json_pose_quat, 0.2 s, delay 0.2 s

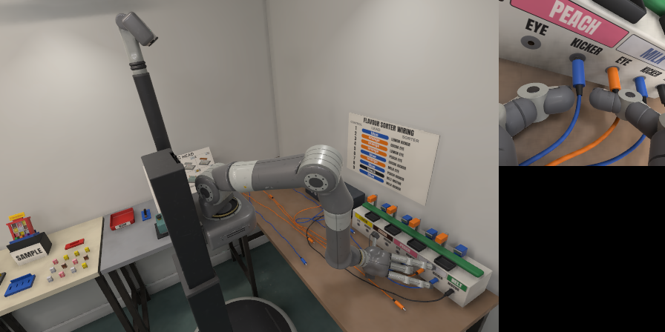R 581 -387 38, 82 -35 -45, -11 -87 47, 13, tips 0 -19 158, 30 108 170, 0 17 161, -30 107 170. Base. Camera -148 -779 882, 36 82 -45, 88 -46 -14
{"arm": {"position": [0.581, -0.387, 0.038], "rotation": [0.241, 0.849, 0.069, 0.466], "gripper": 0.013, "thumb": [0.000, -0.019, 0.158], "index": [0.030, 0.108, 0.170], "middle": [0.000, 0.017, 0.161], "ring": [-0.030, 0.107, 0.170]}, "base": [0.000, 0.000, 0.000]}

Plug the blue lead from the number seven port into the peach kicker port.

{"arm": {"position": [0.578, -0.387, 0.036], "rotation": [0.240, 0.854, 0.069, 0.457], "gripper": 0.008, "thumb": [0.000, -0.015, 0.158], "index": [0.030, 0.124, 0.158], "middle": [0.000, 0.013, 0.160], "ring": [-0.030, 0.124, 0.157]}}
